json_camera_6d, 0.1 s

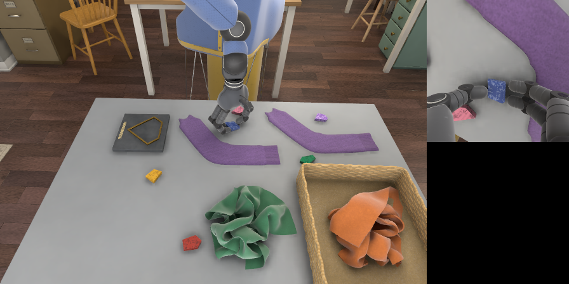R 67 -58 1041, 1 69 73, -84 40 -36, 36, tips 0 -30 158, 15 28 160, -15 29 160. Camera 726, 0 -69 -73
{"arm": {"position": [0.067, -0.058, 1.041], "rotation": [0.537, 0.609, -0.584, -0.844, 0.397, -0.361], "gripper": 0.036, "thumb": [0.000, -0.030, 0.158], "index": [0.015, 0.028, 0.160], "middle": [-0.015, 0.029, 0.160]}}

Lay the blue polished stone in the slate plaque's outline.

{"arm": {"position": [0.066, -0.060, 1.040], "rotation": [0.534, 0.611, -0.585, -0.846, 0.395, -0.359], "gripper": 0.027, "thumb": [0.000, -0.026, 0.158], "index": [0.015, 0.024, 0.160], "middle": [-0.015, 0.024, 0.160]}}
